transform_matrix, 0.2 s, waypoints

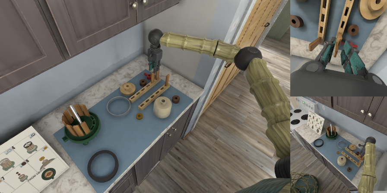R 863 -479 173, -1 0 -100, 100 -2 -1, 26. Base. Camera 336 187 923, 42 -46 -78, -74 -68 0
matrix: 0.022 1.000 -0.009 0.863 1.000 -0.022 -0.005 -0.479 -0.005 -0.009 -1.000 0.173; gripper: 0.026
base: 0.000 0.000 0.000

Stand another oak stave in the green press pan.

matrix: 0.022 1.000 -0.009 0.863 1.000 -0.022 -0.005 -0.479 -0.005 -0.009 -1.000 0.165
